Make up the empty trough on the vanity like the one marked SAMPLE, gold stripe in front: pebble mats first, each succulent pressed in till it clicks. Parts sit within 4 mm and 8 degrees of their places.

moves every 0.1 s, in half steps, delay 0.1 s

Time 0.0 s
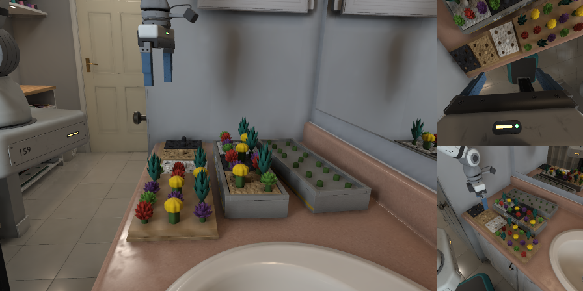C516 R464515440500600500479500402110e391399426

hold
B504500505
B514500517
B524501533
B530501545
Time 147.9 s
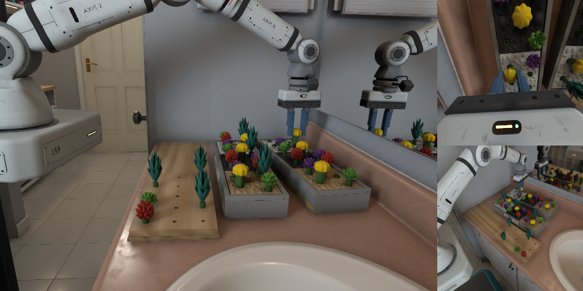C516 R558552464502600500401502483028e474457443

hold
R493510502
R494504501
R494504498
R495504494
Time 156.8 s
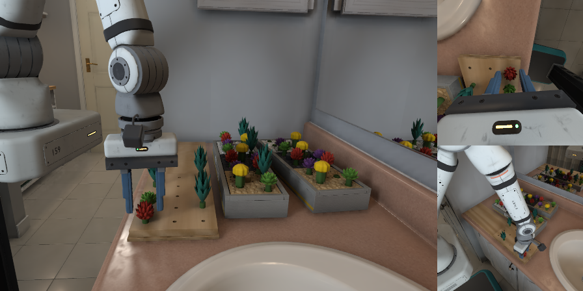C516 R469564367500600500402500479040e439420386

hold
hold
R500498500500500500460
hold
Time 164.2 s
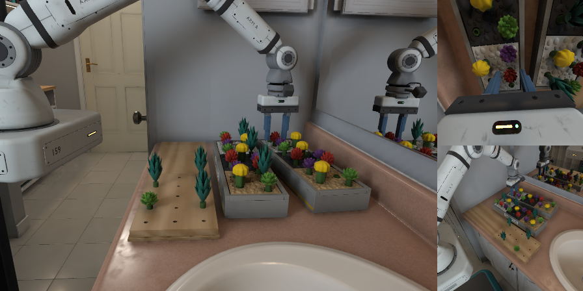C516 R544557468500600500401500484041e469447445

hold
R498468499
R498436499
R493410492
R483406483
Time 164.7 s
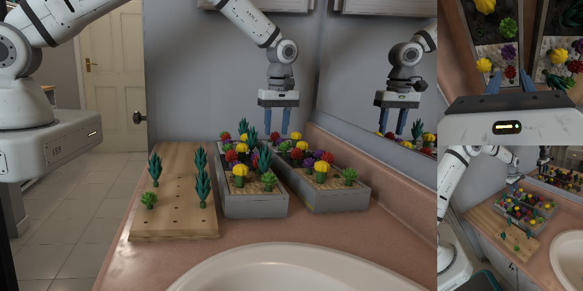C516 R544550468501600500401501484041e467444444

R464418461
R445442440500498503503
R434472427
R430496424
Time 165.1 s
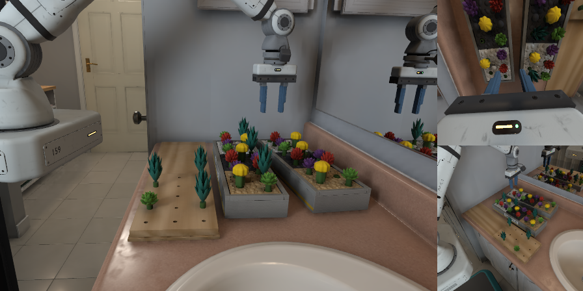C516 R537534460500600500401500483041e457430439

R426510421
R427514420500498500500
R427514420
R426514421
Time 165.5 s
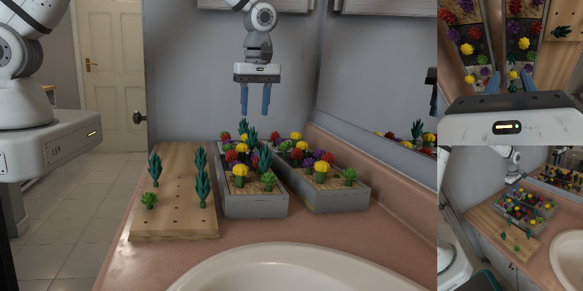C516 R521535441500600501402500482044e446418428

R428514422
R428514422
R428514422
R426514421497498500500
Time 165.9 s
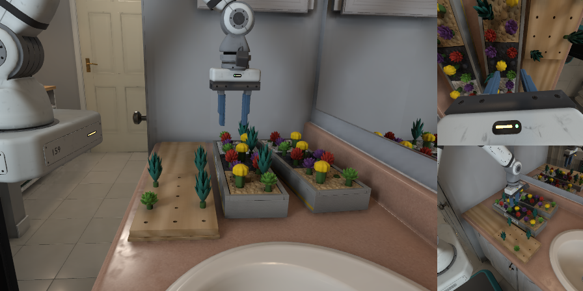C516 R508538426500600501402500482044e441414423

R429514421
R429514421
R429514421500500500500
R426514421
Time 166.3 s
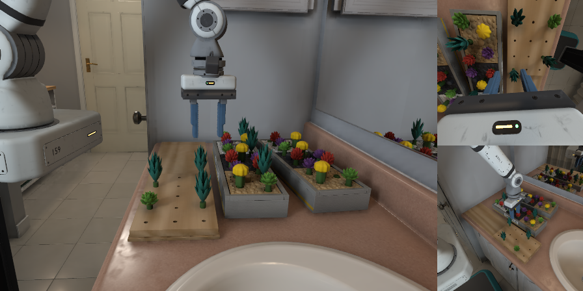C516 R493541409500600500402500481044e434410415

R428514422499498502500
R430514424499498502500
R436512431
R443510439
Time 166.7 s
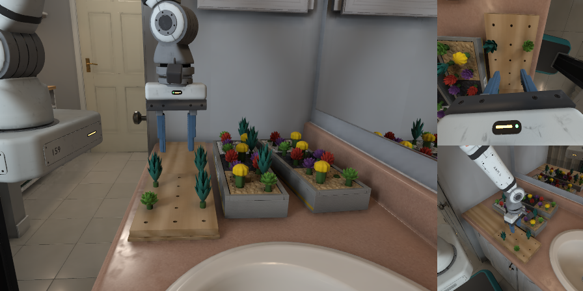C516 R476544390500600501402500480044e427407405

R455508453
R469506465
R484502481
hold
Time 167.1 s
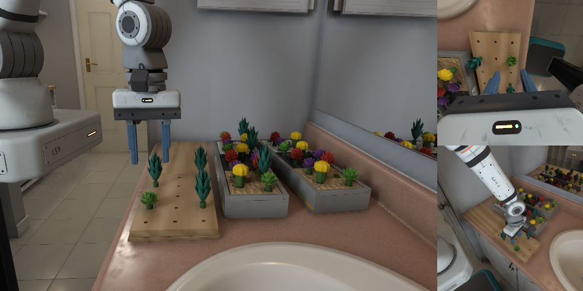C516 R468546381500600500402500480044e424407402

R500500500
hold
R500506500
R501538498
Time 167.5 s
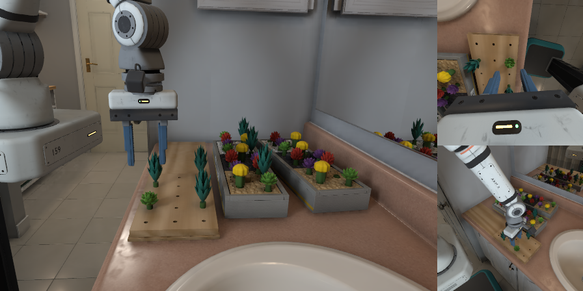C516 R468546380500600500402500480044e425407401

R501570498
R504582498
R500570500
R499546502
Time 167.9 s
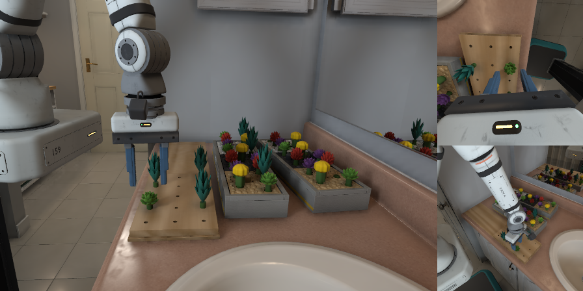C516 R468558380500600500402500480044e435414396

R500526500
R500512500
hold
hold
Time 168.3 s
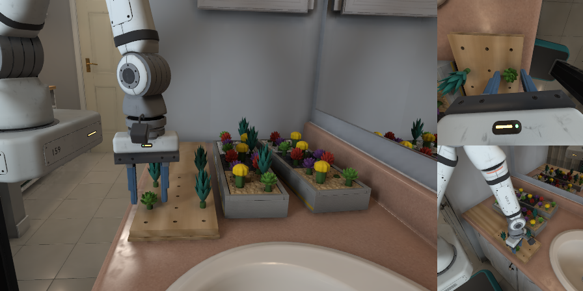C516 R468565380500600500402500480044e440418393

R500498500500500500460
R500498500500500500460
R501498498500500500460
R500500500500500500460
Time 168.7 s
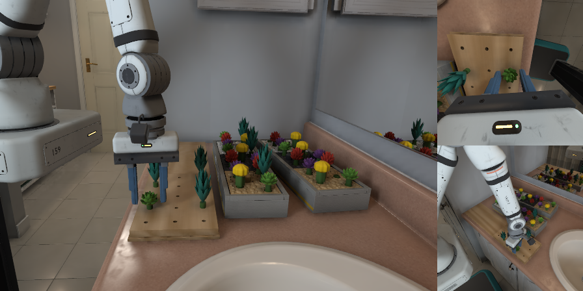C516 R468565380500600500402500480036e440418393

hold
hold
R500500500
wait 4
R500472500
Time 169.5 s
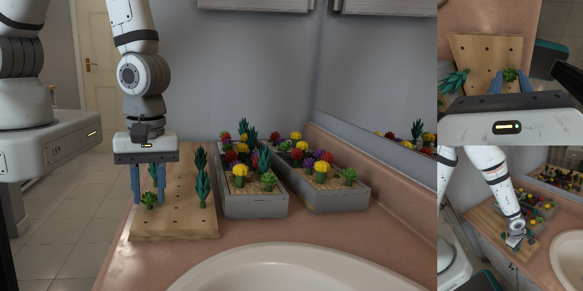C516 R468565380500600500402500480033e440418393

R502440501
R506412509
R513404519
R529412538
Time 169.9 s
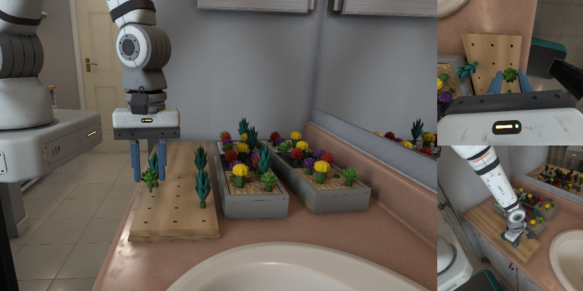C516 R469551381500600500402500480033e432411398

R543428556
R557450571
R564468579
R567480584
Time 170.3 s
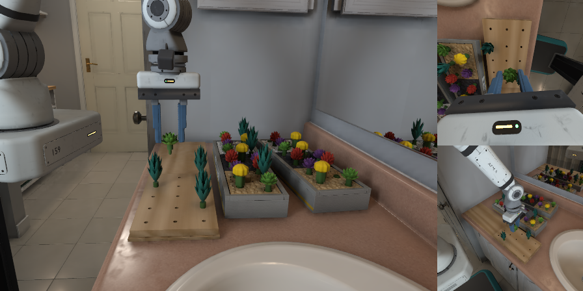C516 R480537396500600499402500480033e424405411

R568486587
R568488587501502498500
R567488584
R567488584
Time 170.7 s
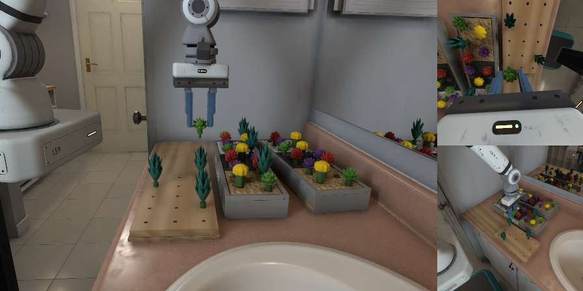C516 R494534415500600499402500481033e429407418

R566488586
R568486587
R569486585
R569488585503502500500
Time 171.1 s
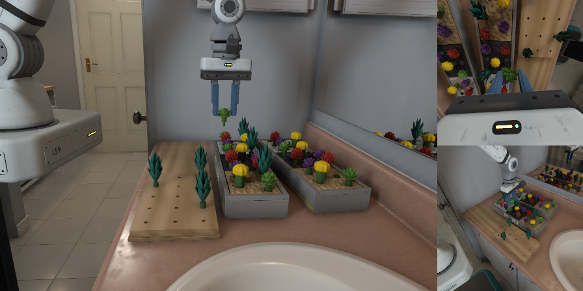C516 R506531431500600499402500481033e435410424

R567488584
R566486586500502500500
R566486586
R568486587
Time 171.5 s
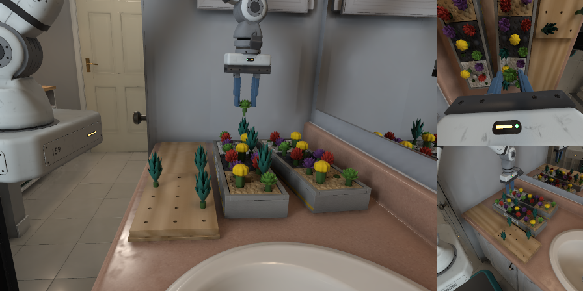C516 R520528450500600500402499482033e443416432

R569488585
R567494584
R566506583
R557534574501502498500
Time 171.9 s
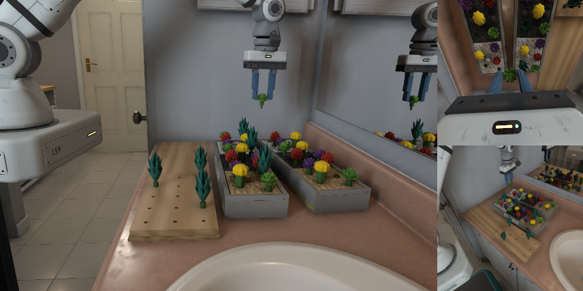C516 R534527468499600500402499482033e452426441

R546562559
R528578536
R514578515
R504566505
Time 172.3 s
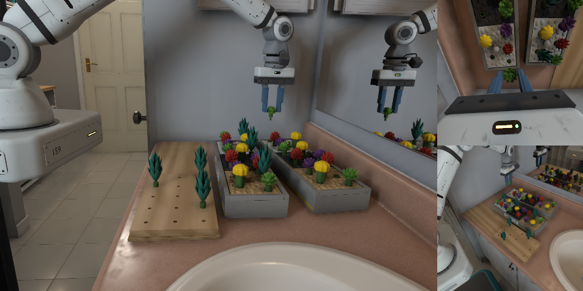C516 R542540479500600500401500483033e462440449

R500548500
R498526499
hold
hold
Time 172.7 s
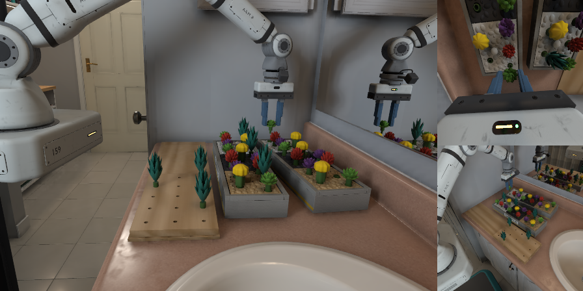C516 R542548479500600500401500483033e465445450

hold
R499516502
R499530502
R499534502
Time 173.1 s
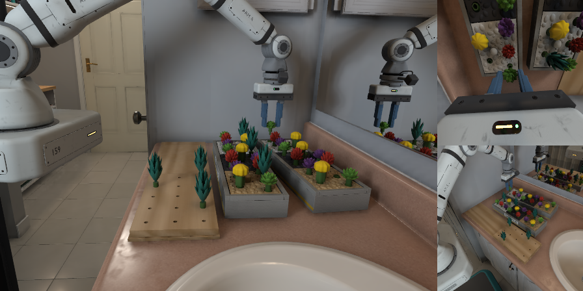C516 R542552479500600500401500483033e466446450

R500526500
R498514499
hold
R500500500
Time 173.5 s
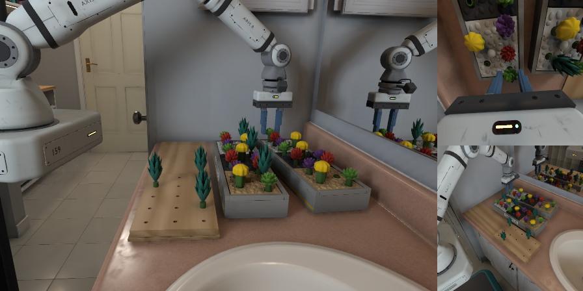C516 R542555479500600500401500483033e467448451

hold
R500502500
R500510500
R500518500
R500520500
R500524500
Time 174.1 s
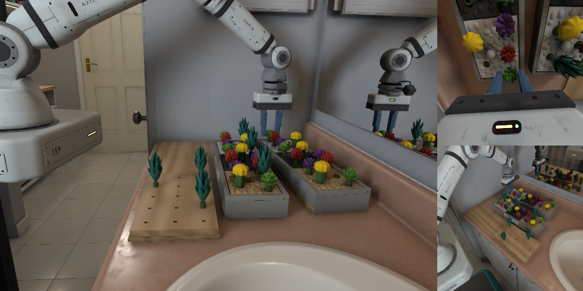C516 R542557479500600500401500483033e467449451

hold
R500520500
R500510500
R500498500
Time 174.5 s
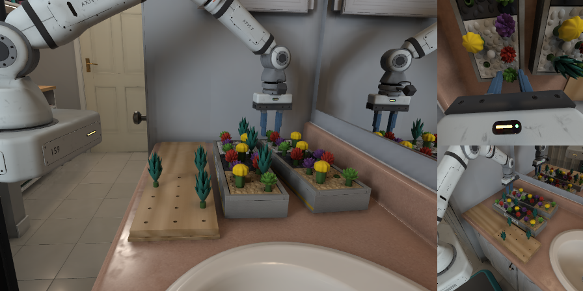C516 R542557479501600500401501483033e468449451

R500496500
hold
hold
R500496500500500500511
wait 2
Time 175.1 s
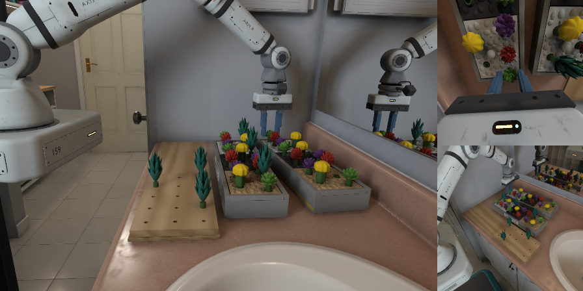C516 R542557479501600500401501483033e467449451

hold
hold
hold
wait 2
R497472500
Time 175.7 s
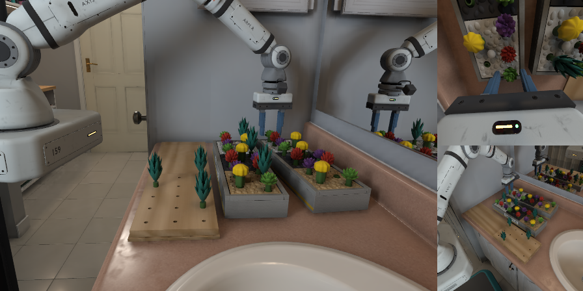C516 R542556479501600500401501483044e467448451

R497444498
R488420486
R474416471
R455432453
